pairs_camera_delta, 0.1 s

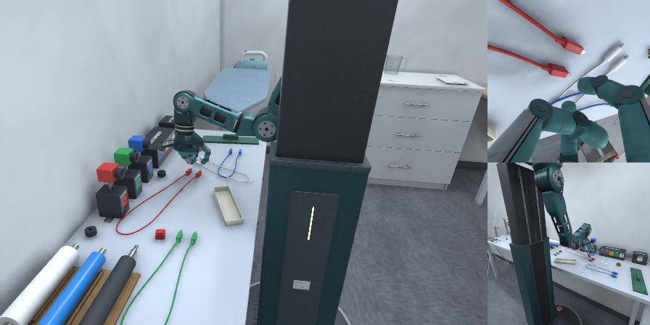R -165 -1 1188, 16 57 80, 34 -80 50, 30, tips 0 30 106, 18 10 153, -18 10 153. Base. Camera 596, 4 -89 -45

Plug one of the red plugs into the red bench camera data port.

position x=+0 y=+2 z=+1 rotation rx=-0.1 ry=-0.3 rz=+0.3 grip=-1 thumb thumb_x=+0 thumb_y=+0 thumb_z=+0 index index_x=+0 index_y=-1 index_z=+0 middle middle_x=+0 middle_y=-1 middle_z=+0 | base forward=+0 left=+0 turn_left=+0.0
